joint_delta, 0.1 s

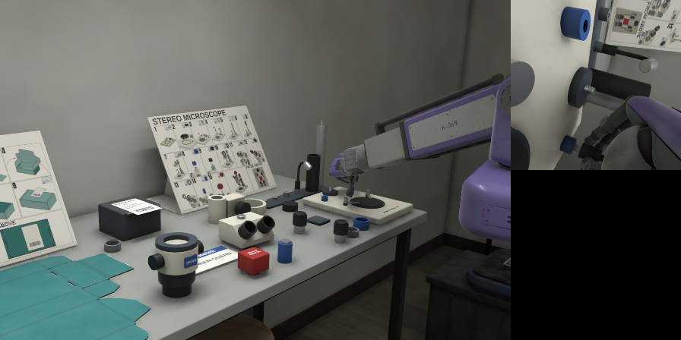R joints 32 67 141 -87 -24 25, 617 -489 66, -14 -87 -48, 99 -16 0, 12, tips 15 35 121, 23 62 123, 6 62 123, -8 28 65, -17 31 56. Torso joints 700. Base. Camera -48 1162 530, 51 -82 -24, -85 -53 3

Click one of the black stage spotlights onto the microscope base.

R499498500497500503489t502523489i498489497m499485493r500500498l501500501 B500500500
